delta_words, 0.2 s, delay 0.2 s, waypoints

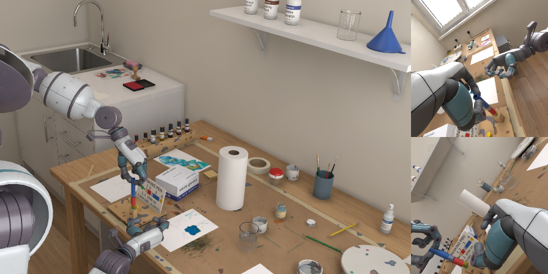R -155 995 1357, -17 4 98, 98 5 17, 21, tips 24 29 133, 25 87 135, 8 55 93. L -210 922 1466, 5 100 -4, -85 7 52, 1, tips 25 -43 133, 28 -72 135, 9 -55 79. Base. Camera 1854, 2 44 90, 100 -5 0

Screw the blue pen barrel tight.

R right 1 down 1 near 1 tipaway 0 close 1t500500500i500500500m500500500 L right 1 down 1 near 3 cw 34 close 1t501492496i501509496m500500500 B501500500
